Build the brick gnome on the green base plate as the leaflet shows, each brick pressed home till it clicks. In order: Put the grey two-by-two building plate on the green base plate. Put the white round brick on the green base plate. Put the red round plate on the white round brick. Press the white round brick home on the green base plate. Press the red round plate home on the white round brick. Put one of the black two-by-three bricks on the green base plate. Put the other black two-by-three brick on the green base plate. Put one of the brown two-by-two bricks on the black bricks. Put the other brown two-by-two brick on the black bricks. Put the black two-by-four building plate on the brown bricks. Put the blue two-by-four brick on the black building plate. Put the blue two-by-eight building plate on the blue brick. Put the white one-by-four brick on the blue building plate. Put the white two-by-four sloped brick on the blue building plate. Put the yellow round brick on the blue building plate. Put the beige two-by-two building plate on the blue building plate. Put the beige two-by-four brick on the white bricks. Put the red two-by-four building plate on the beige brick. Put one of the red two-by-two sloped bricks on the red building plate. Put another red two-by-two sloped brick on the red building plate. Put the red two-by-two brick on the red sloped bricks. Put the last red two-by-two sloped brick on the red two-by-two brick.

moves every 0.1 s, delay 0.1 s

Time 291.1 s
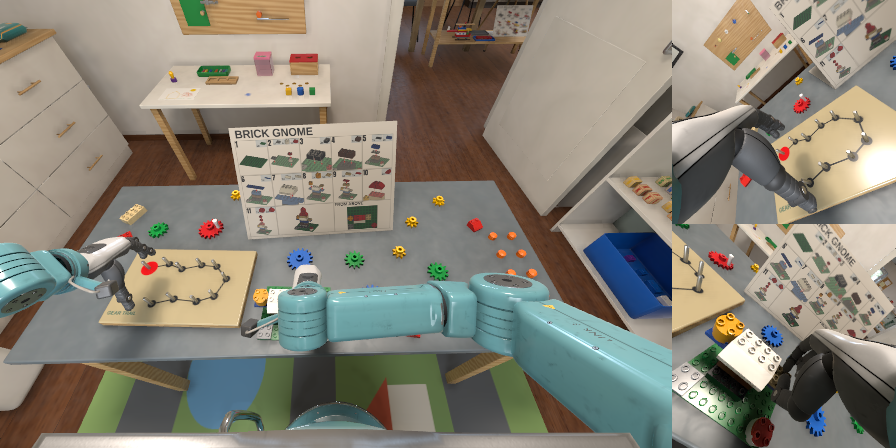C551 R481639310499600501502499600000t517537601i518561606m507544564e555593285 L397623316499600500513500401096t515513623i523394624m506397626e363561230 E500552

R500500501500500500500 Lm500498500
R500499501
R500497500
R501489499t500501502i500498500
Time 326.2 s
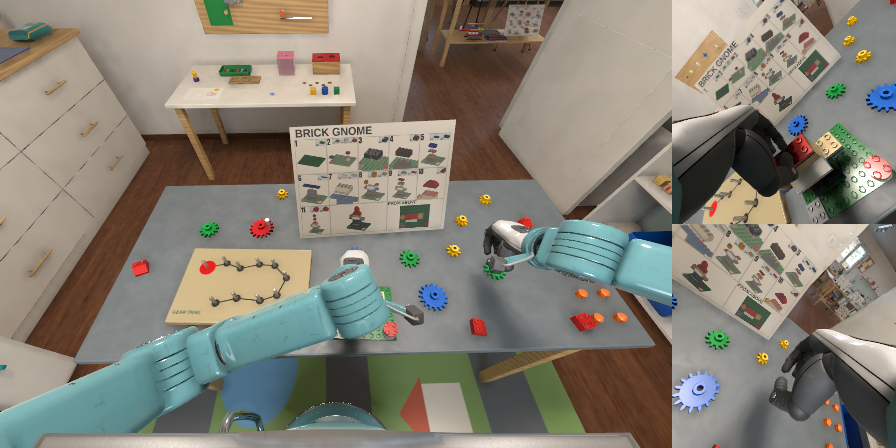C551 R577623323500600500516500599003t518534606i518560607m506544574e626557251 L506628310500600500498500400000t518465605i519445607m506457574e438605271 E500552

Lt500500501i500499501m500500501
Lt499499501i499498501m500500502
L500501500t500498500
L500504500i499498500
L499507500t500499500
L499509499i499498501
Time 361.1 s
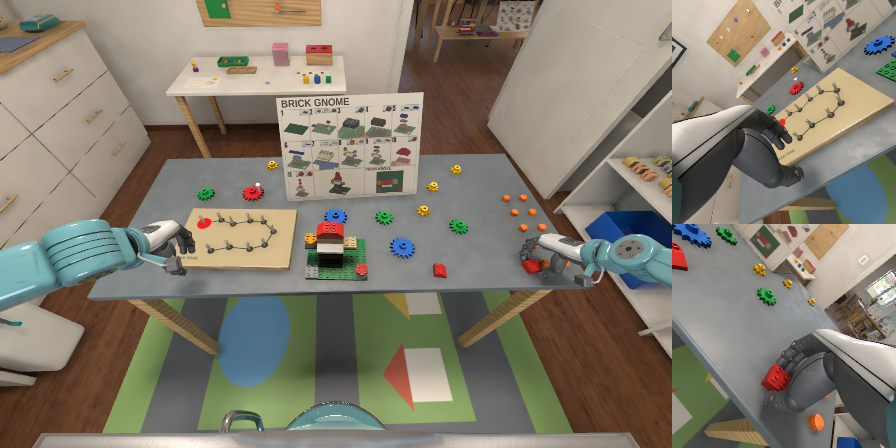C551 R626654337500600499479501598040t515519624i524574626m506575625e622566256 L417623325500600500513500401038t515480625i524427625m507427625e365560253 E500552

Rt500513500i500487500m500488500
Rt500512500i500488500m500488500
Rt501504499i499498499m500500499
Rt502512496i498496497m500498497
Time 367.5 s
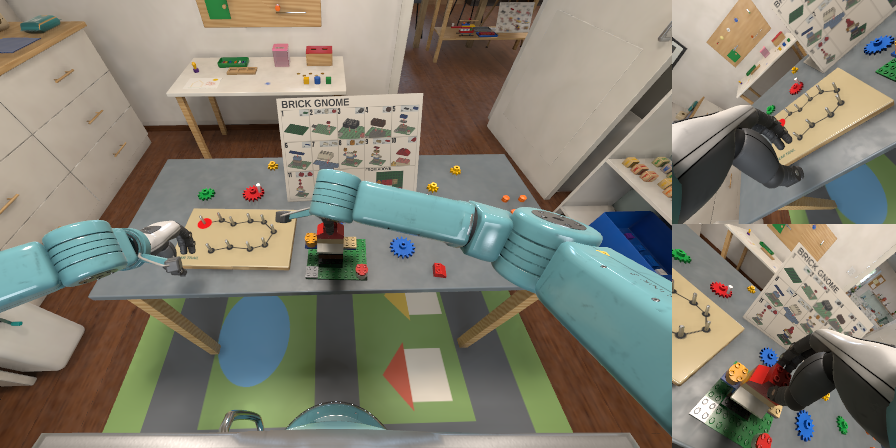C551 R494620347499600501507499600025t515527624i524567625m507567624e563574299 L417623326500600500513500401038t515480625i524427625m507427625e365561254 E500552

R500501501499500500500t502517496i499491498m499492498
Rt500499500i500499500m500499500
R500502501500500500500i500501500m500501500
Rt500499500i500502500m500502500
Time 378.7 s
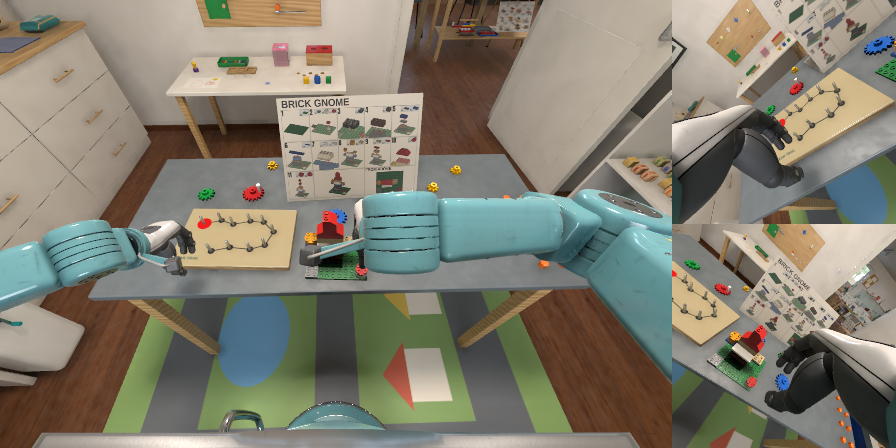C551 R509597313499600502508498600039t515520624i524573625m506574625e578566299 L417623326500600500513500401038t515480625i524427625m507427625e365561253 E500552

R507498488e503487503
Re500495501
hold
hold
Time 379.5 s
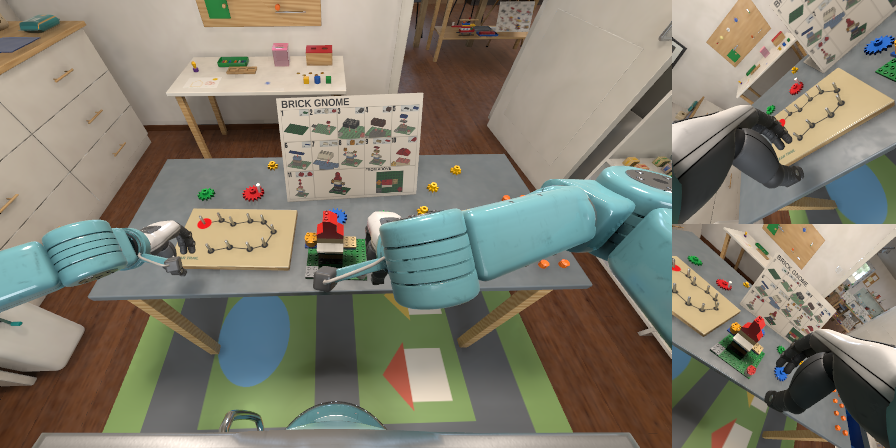C551 R512596307499600501508499600039t515520624i524573625m506574625e581560300 L417623326500600500513500401038t515480625i524427625m507427625e365561253 E500552

hold
hold
hold
hold
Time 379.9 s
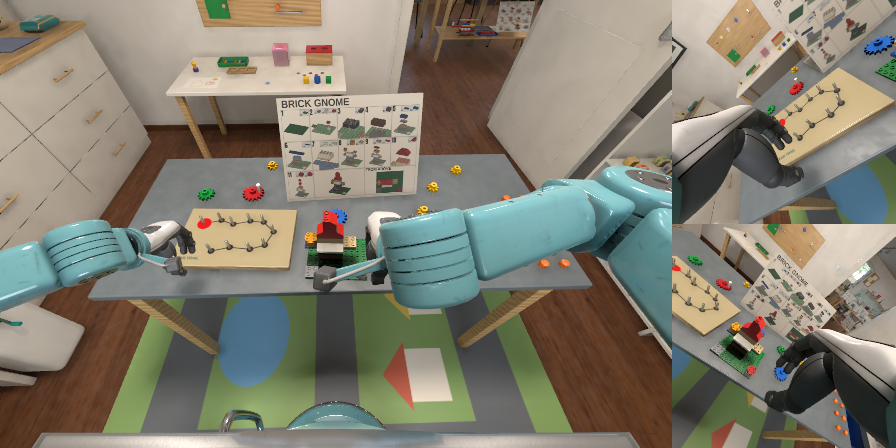C551 R512596307499600501508499600039t515520624i524573625m506574625e580560300 L417623326500600500513500401038t515480625i524427625m507427625e365561253 E500552

done
